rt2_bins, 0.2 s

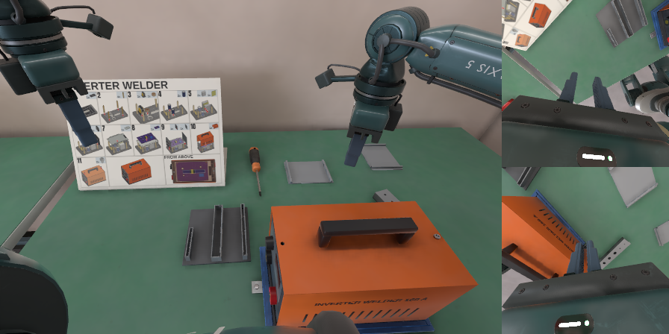R 503 -54 1016, 0 0 -100, 99 -11 0, 8. L 328 370 1097, -1 0 -100, -50 -87 0, 30. Base. Head 17 41. Camera 110 25 1297, 72 23 -66, 30 -95 0

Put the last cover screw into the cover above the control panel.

0 115 138 134 130 128 183 255 128 128 128 128 128 128 186 128 128 128 128 128
